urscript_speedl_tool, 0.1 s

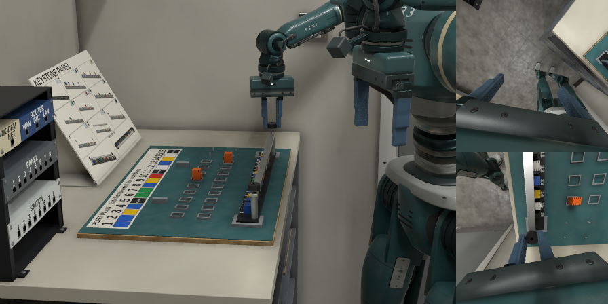R 105 498 1865, 1 100 -1, -100 0 -4, 23. L 228 306 1106, 0 100 0, -30 0 95, 110. Base. Camera 1487, -1 30 96, 100 2 0

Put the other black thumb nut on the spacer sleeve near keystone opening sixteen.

speedl(in_tool([-0.001, -0.001, 0.031, 0.00, 0.00, 0.00]), a=5) # right
rq_move(255) # right
speedl(in_tool([0.000, 0.000, 0.000, 0.00, 0.00, 0.00]), a=5) # left
rq_move(0) # left
set_base([0.000, 0.000, 0.00])
